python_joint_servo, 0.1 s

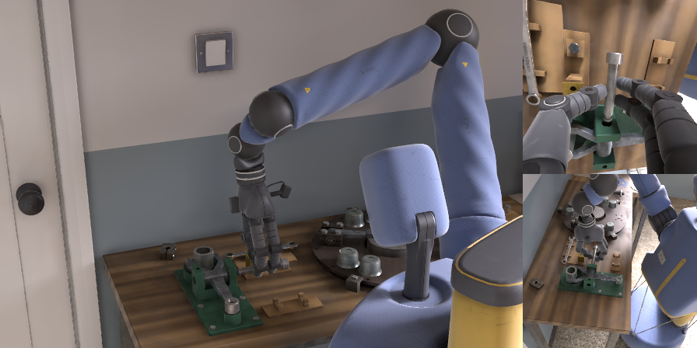R joints 149 31 -117 126 -63 52 26, 497 -91 54, -16 2 -99, -92 36 16, 10, tips 0 -15 176, 15 18 177, -15 16 178. Torso joints 315. Camera -588 951 877, 67 -64 -38, -70 -72 -1
arm.servo_j([2.596, 0.539, -2.033, 2.202, -1.098, 0.916, 0.456])
arm.gripper.move(0.010)
arm.move_thumb(0.000, -0.015, 0.176)
arm.move_index(0.015, 0.018, 0.177)
arm.move_middle(-0.015, 0.016, 0.178)
torso.move(0.315)

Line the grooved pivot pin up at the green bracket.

arm.servo_j([2.591, 0.529, -2.029, 2.193, -1.098, 0.916, 0.459])
arm.gripper.move(0.000)
arm.move_thumb(0.000, 0.002, 0.168)
arm.move_index(0.015, 0.007, 0.173)
arm.move_middle(-0.015, -0.001, 0.171)
